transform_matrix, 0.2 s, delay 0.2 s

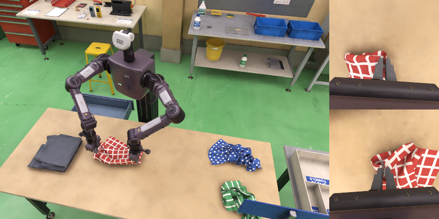R 515 0 885, 0 0 -100, -98 -20 0, 7. L 421 288 877, 0 0 -100, 98 20 0, 4. Base. Camera 1018 860 2217, -60 -36 -72, -53 85 1
right matrix: 0.205 -0.979 -0.004 0.515 -0.979 -0.205 -0.003 0.000 0.002 0.005 -1.000 0.885; gripper: 0.007
left matrix: -0.201 0.980 -0.004 0.421 0.980 0.201 0.000 0.288 0.000 -0.004 -1.000 0.877; gripper: 0.004
base: 0.000 0.000 0.000

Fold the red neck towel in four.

right matrix: 0.204 -0.979 -0.006 0.539 -0.979 -0.204 -0.004 0.016 0.002 0.006 -1.000 0.866; gripper: 0.014
left matrix: -0.201 0.980 -0.004 0.433 0.980 0.201 -0.002 0.299 -0.001 -0.005 -1.000 0.860; gripper: 0.019
